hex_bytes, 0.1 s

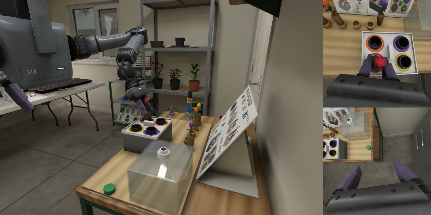R -351 149 379, 49 87 3, -22 15 -96, 94. L -71 287 806, 47 83 -30, -53 0 -85, 31. Base. Camera 436, 0 32 95, 100 0 0

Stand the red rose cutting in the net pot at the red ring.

8008008008008008000007DF802832800800800C59800800800
